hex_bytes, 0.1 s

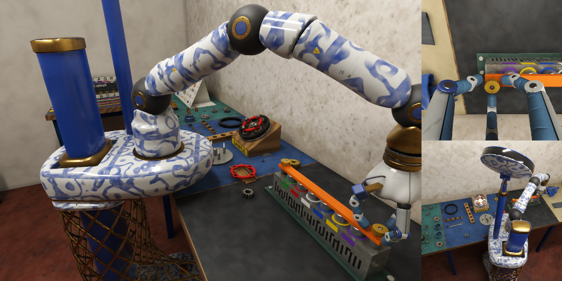R 326 378 383, 0 100 1, 16 -1 99, 38, tips 0 -27 147, 23 14 146, -24 14 146. Base. Camera 509, -2 41 91, 100 4 0

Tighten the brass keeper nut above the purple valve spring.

7FF7FD7F97F3803546BFB8008228007EF7EC80181A7F2801800800800
